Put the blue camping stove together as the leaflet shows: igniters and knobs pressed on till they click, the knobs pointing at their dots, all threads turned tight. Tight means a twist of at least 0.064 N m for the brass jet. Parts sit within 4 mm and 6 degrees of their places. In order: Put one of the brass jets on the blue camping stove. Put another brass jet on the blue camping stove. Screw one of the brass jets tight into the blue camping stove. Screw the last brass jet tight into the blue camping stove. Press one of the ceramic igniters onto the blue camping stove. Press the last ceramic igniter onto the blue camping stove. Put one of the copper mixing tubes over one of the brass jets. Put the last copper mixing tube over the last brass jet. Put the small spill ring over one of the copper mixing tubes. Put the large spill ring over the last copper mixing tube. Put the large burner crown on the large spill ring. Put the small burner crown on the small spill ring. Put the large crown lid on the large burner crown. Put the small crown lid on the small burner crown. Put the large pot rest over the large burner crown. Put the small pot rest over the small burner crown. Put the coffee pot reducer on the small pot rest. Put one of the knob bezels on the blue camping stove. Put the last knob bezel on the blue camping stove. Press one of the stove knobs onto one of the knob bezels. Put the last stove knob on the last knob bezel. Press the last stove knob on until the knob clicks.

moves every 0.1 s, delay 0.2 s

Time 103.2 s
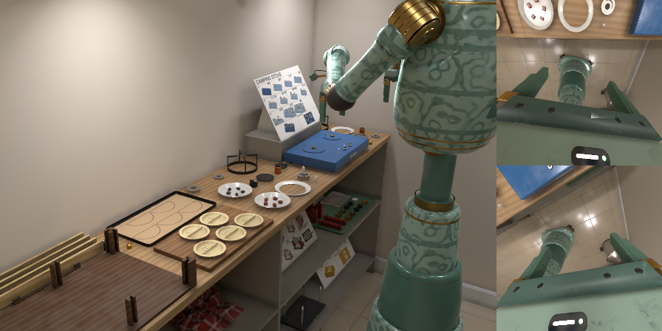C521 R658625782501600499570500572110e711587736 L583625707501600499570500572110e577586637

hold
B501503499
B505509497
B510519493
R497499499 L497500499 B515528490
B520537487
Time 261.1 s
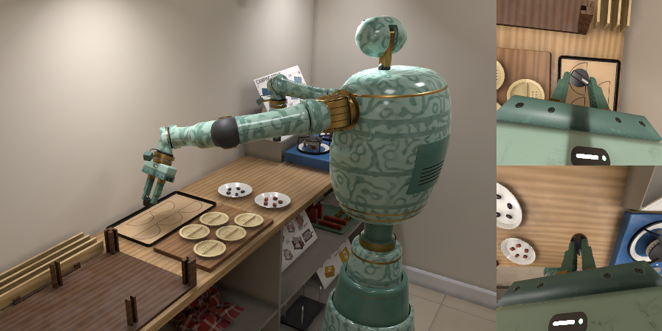C521 R537661763501600499530500595010e607618754 L429673629469588464424500565034e495603601

B511426517
B512426517
B512425517
B511429516
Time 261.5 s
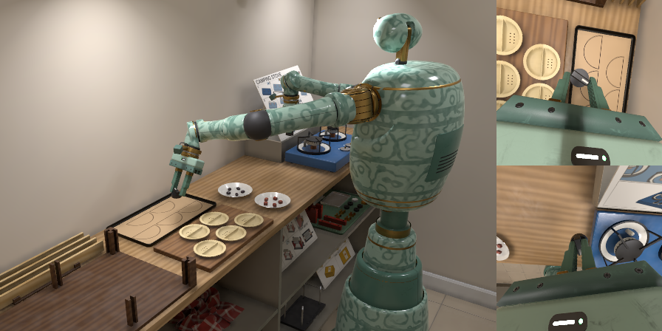C521 R552661783500600499526501597010e622618777 L450673644471588462421500561034e517603619

B511429515
B511433515
B510436514
B509441513
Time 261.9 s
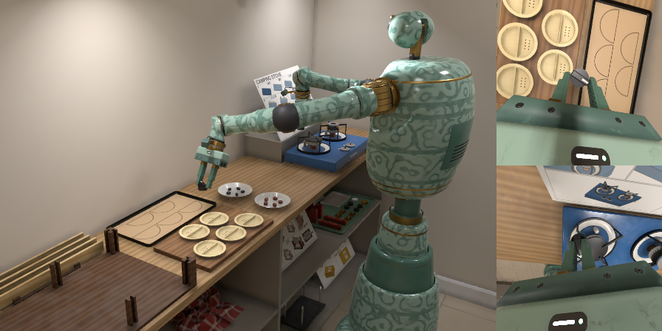C521 R565661804501600499521501598010e636618801 L470673660473588461418500557034e539603638

B509445512
B508451511
B507457510
B505462509
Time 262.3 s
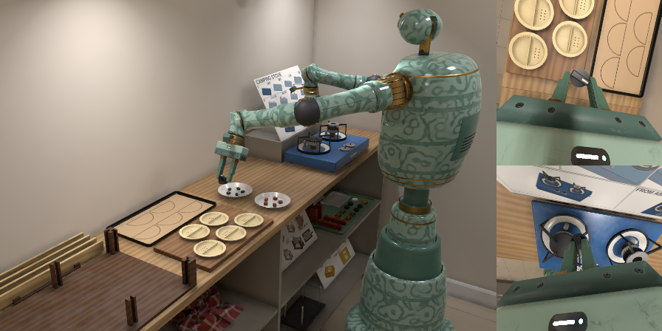C521 R575661821500600499517501598010e646618821 L486673674474588460416500554034e555603655

B504469507
B504476505
B503483504
B501491502
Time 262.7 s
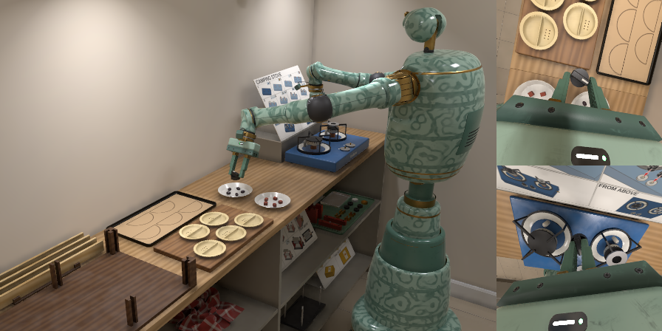C521 R581661833501600499515501599010e652618834 L496673683475588459415500552034e566603665

hold
hold
hold
hold
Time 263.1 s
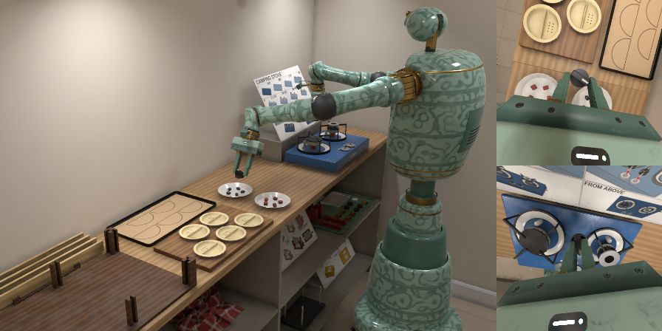C521 R583661836501600499514501599010e654618838 L499673686476588459414500551034e569603669

hold
hold
hold
R503499498500494500500 L504497504500505500500
